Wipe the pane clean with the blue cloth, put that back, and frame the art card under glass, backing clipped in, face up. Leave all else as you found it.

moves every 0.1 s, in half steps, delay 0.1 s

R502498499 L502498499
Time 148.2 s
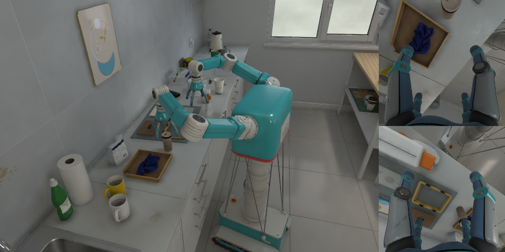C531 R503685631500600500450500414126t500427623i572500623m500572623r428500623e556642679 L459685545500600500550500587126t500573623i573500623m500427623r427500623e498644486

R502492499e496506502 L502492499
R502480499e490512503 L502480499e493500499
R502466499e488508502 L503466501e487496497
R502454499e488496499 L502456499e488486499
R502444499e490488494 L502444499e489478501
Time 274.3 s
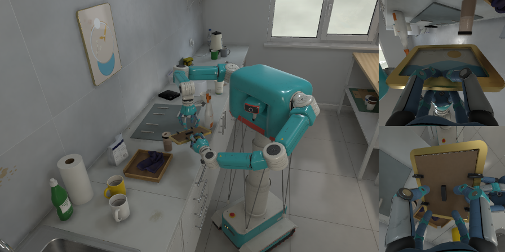C531 R490687564500600500460500408073t500456623i542500623m500542623r458500623e480640636 L496699547463502593435571473010t500512620i512500621m500489622r490500622e582678476

R479456585t500480500i522500500m500522500r478500500 L503488496483500493500i465500468m499536464r536500467
R477466595t500489499m500512499 L503484494475500490500m499536464
R476466598i504500499e507478593 L503480494469500489500m499536464
R478468597 L503478489466500486500m499536464
R478468597 L505478488460500484500m499536464
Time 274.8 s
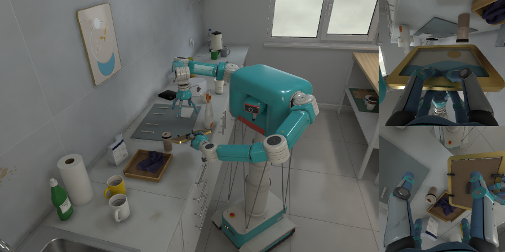C531 R484675586500600499460499408126t500428623i573500624m500572623r427500623e480634657 L496697545464523590440569459009t500512620i512500621m500489622r490500622e580663472

R477470595502500499500 L503476487458500484500t499478485m498536464
R477468591 L503474487458500484500m498536464
R482474574 L502474486455504487500m498536464
R490480555 L502474486453508493500m498536464r536499467
R494488532 L501472484455514501500i464499468m498536464r536499467
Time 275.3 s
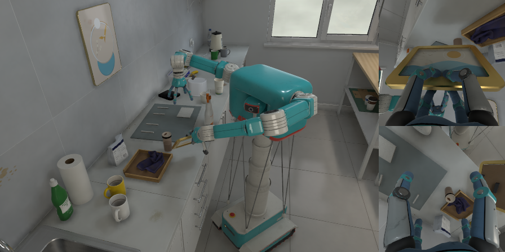C531 R478667609500600500460500408126t500427623i573500623m500572623r427500623e487631680 L497693541471561574449556434009t500512620i512500621m500489622r490500622e575633478

L500474487456524507500t499478484i464499468m498536464r536499467
L500476487460534514500t499478484i464499468m498536464r536499467
L501478488465544520500t499478484m498536464r536499467
L501478488471554526500t499478484i464499467m498536464r536499467e497484515
L500478491475562531500t499478484i464499467m498536464r536499467
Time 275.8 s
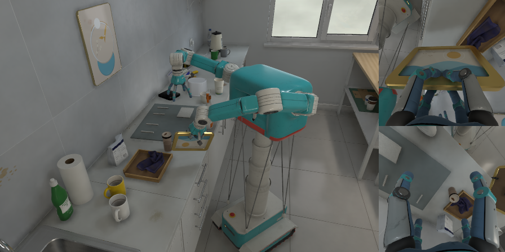C531 R477666613500600500460500408126t500427623i573500623m500572623r427500623e488630683 L497688537480584551429523434009t500512621i512500621m500489622r490500621e572618488

L498480492479568538500t499478484i464499467m498536464r536499467
L498484492484574542500t499478485i464499468m498536465r536499468
L498484492484578544500t499478484i464499467m498536464r536499467
L497486495484582544500t499478484i464499467m498536464r536499467
L495486496483584545500t499478484i464499468m498536464r536499468
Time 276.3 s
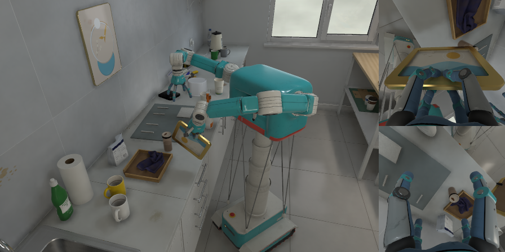C531 R477666613500600500460500408126t500427623i573500623m500572623r427500623e488630683 L496685534481587546402484491009t500512621i512500621m500489622r490500621e572620486

L497486495482586548500t499478484i465499468m498536465r535499468
L497486495482586548500t499478484i465499468m498535465r535499468e499522489
L498488496484584547500t499478484i465499468m498535465r535499468e498518492
L499488498485582546500t499477484i465499468m498535465r535499469
L499488498490578546500t499477484i465499468m498535465r535499469
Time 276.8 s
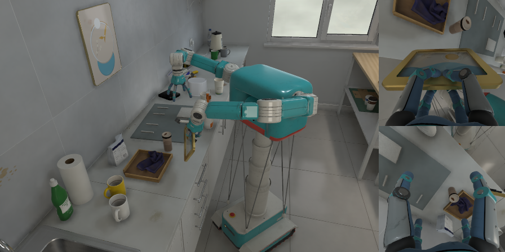C531 R477666613500600500460500408126t500427623i573500623m500572623r427500623e488630683 L494683532482587546440453565009t500512621i512500621m500489621r490500621e572627484

L500488496492572545500t499477484i465499468m498535465r535499469
L500488496495566543500t499477483i465499468m498535465r535499469
L501490497499556541500t499477483i465499468m498535465r535499469
L501492497500548538500t499477483i465499468m498535465r535499469
L501492497501540533500t499477483i465499468m498535465r535499469
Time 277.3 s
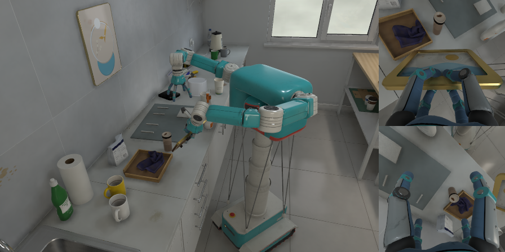C531 R477666613500600500460500408126t500427623i573500623m500572623r427500623e488630683 L494681532479582553511448585009t500512621i512500621m500490621r490500621e573635479

L502492499503532528500t499477483i465499468m498535465r535499469
L502492499503522519500t499477483i465499468m498535465r535499469
L502492499502514512500t499477483i465499468m497535465r535499469
L503494501501508506500t499477483i465499468m497535465r535499469
Lt499477483i465499468m497535465r535499469
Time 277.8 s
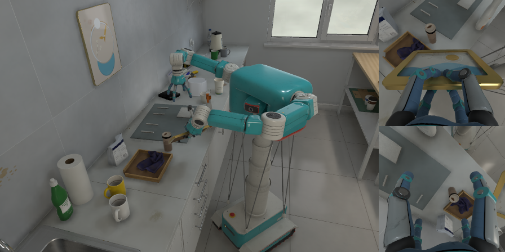C531 R477666613500600500460500408126t500427623i573500623m500572623r427500623e488630683 L493680531476577559544454577009t500512621i512500621m500490621r490500621e574640477

L501494502501500502500t499477483i465499468m497535465r535499469
Lt499477483i465499468m497535465r535499469
Lt499477483i465499468m497535465r535499469
Lt499477483i465499468m497535465r535499469
L504494503t499477483i465499468m497535465r535499469
R504496503 Lt499477483i465499468m497535465r535499469
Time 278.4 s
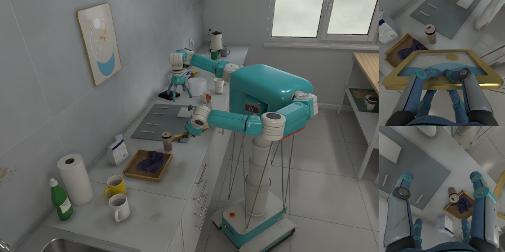C531 R477666613500600500460500408126t500427623i573500623m500572623r427500623e488630683 L493680531476577559545455577009t500512621i512500621m500490621r490500621e574640477

Lt499477483i465499468m497535465r535499469
Lt499477483i465499468m497535465r535499470
Lt499477483i465499468m497535465r535499470
Lt499477483i465499468m497535465r534499470
Lt499477483i465499468m497535465r534499470
Lt499477483i465499468m497535465r534499470 B500500498
Lt499477483i465499468m497535465r534499470 B500500496
Lt499477483i465499468m497535465r534499470 B500500492
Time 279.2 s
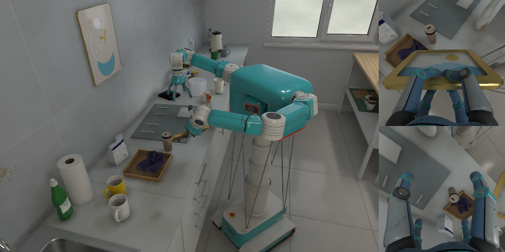C531 R477666614500600500460500408126t500427623i573500623m500572623r427500623e488630683 L493680531476577559545455577009t500512621i512500621m500490621r490500621e574640477

Lt499477483i465499468m497535465r534499470 B500500489
Lt499477483i465499468m497535465r534499470 B500500487
Lt499477483i465499468m497535465r534499470 B500499486
Lt499477483i465499468m497535465r534499470 B500498484
L503496501t499477483i465499468m497535465r534499470 B500498483
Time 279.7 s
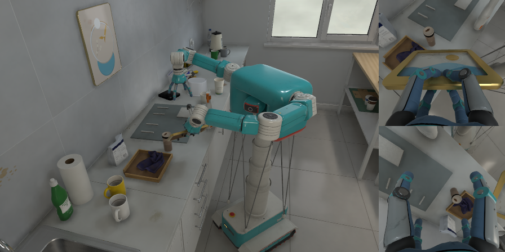C531 R478666617500600500458500409126t500427623i573500623m500572623r427500623e492630686 L492680534478577560547455575009t500512621i512500621m500490621r490500621e571640477

Lt499477483i465499468m497535465r534499470 B500497483
Lt499477483i465499468m497535465r534499470 B500496483
Lt499477483i465499468m497535465r534499470 B500496483
Lt499477483i465499468m497535466r534499471 B500495483
Lt499477483i465499468m497535466r534499471 B500494484
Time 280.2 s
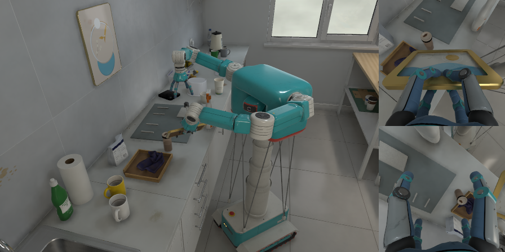C531 R479666624500600500452500412126t500427623i573500623m500572623r427500623e498630692 L488680540482577561552455572009t500512621i512500621m500490621r490500621e563640479

Lt499477483i465499468m497535466r534499471 B500493485
Lt499477482i465499468m497535465r534499470 B500492486
Lt499477482i465499468m497535465r534499470 B499492488
Lt499477483i465499468m497535466r534499471 B499491490
R504496500 Lt499477483i465499468m497535466r534499471 B500491490
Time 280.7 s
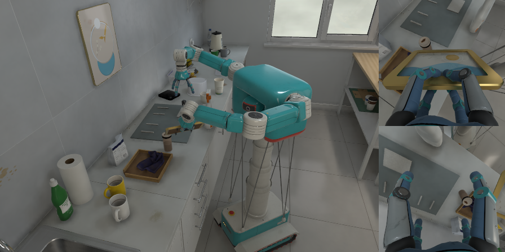C531 R481666630500600500447500415126t500427623i573500623m500572623r427500623e504630697 L485681546485577562556455569009t500512621i512500621m500490621r490500621e557640480

Lt499477483i465499468m497535466r534499471 B500490493
Lt499477483i465499468m496535465r534499471
Lt499477483i465499468m496535465r534499471 B499490499
Lt499477483i465499468m496535465r534499471 B499490498
Lt499477483i465499468m496535466r534499471 B499489495
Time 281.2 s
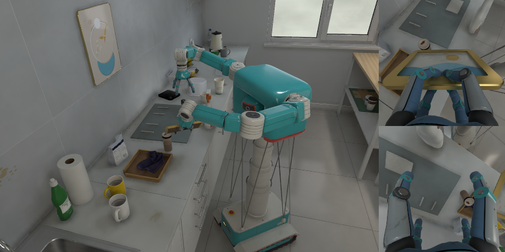C531 R483666632500600500445500416126t500427623i573500623m500572623r427500623e506630699 L485680548487577563558455568009t500512621i512500621m500490621r490500621e555640481

Lt499477483i465499468m496535466r534499471 B499489493
Lt499477483i465499468m496535466r534499471 B499489490
Lt499477483i465499468m496535465r534499471 B499489488
Lt499477483i465499468m496535465r534499471 B499488486
Lt499477483i465499468m496535465r534499471 B499488485
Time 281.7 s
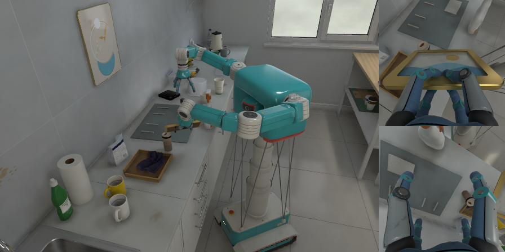C531 R484666635500600500443500418126t500427623i573500623m500572623r427500623e509630701 L484680551488577563559455566009t500512621i512500621m500490621r490500621e552640482

Lt499477483i465499468m496535465r534499471 B499487484
Lt499477483i465499468m496535465r534499471 B499486484
Lt499477483i465499468m496535465r534499471 B499486484
Lt499477483i465499468m496535465r534499471 B499485484
Lt499477483i465499468m496535466r534499472 B499484484
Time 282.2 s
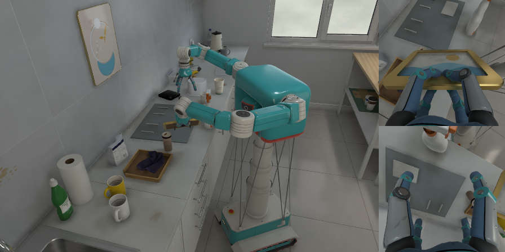C531 R486666641500600500438500422126t500427623i573500623m500572623r427500623e516630706 L481680558492577564564455562009t500512621i512500621m500490621r490500621e545640484

Lt499477483i465499468m496535466r534499472 B499483486
R504498503 L503494501t499477483i465499468m496535466r534499472 B498482488
Lt499477483i466499468m496535466r534499472 B498482490
Lt499477483i466499468m496535466r534499472 B498481489
R503496501 Lt499477483i466499468m496535466r534499472 B498481493
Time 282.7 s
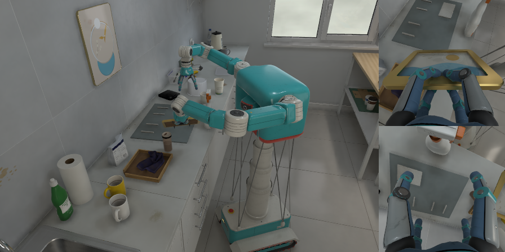C531 R489666647500600500434500425126t500427623i573500623m500572623r427500623e521630709 L479681563496577564567455559009t500512621i512500621m500490621r490500621e540640486

Lt499477483i466499468m496535466r534499472 B498480496
Lt499477483i466499468m496535466r534499472 B499480495
Lt499477483i466499468m496535466r534499472 B498480486
Lt499477483i466499468m496535466r534499472 B498479472
L504494503t499477483i466499468m496535466r534499472 B498479452
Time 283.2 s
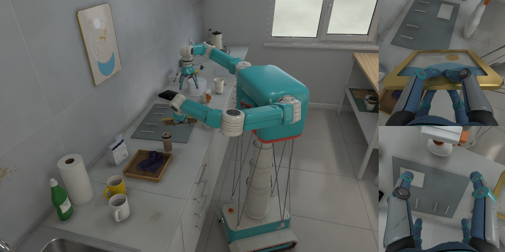C531 R490666649500600500432500427126t500427623i573500623m500572623r427500623e525630711 L478680566497577564568455557009t500512621i512500621m500490621r490500621e536640488

R503498505 Lt498477483i466499469m496535466r534499472 B498477445
Lt498477483i466499468m496535466r534499472 B498475446
Lt498477483i466499468m496535466r534499472 B499473446
Lt498477483i466499468m496535466r534499472 B499471459
Lt498477483i466499468m496535466r534499472 B498468480
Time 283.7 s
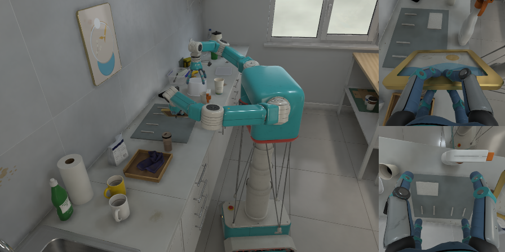C531 R505666670500600500417500444126t500427623i573500623m500572623r427500623e552630722 L475680592512577563579455541009t500512621i512500621m500490621r490500621e514640502

R498498496 Lt498477483i466499468m496535466r534499472 B497467494
Lt498477483i466499468m496535466r534499472
Lt498477483i466499468m496535466r534499472
L503494501t498477483i466499468m496535466r533499472
Lt498477483i466499468m496535466r533499472
